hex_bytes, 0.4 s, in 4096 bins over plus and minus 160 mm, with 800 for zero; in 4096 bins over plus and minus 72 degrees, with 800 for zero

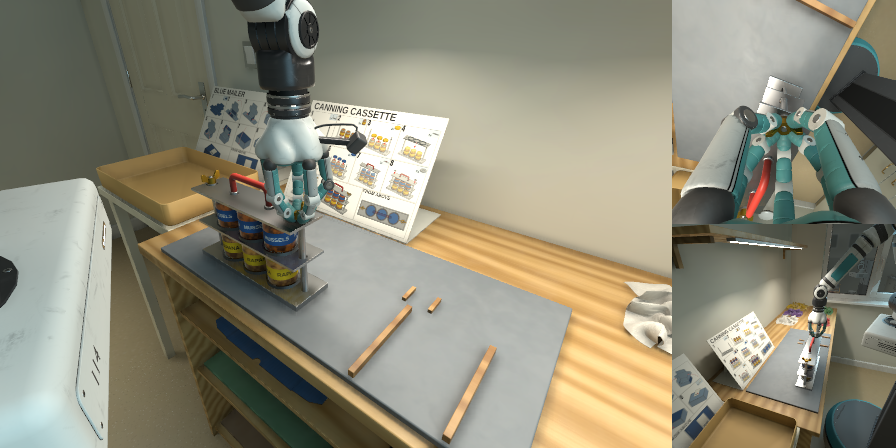R -65 246 489, 0 100 0, -95 0 -30, 9, tips 0 -18 146, 17 -5 146, 7 9 146, -5 7 147, -11 -3 147. Base. Camera 1252, 0 48 88, 100 1 0

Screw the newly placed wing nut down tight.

7EE7EB7FD7FB803A5DEF58008008008097F4803800800800800800800800800800800800800
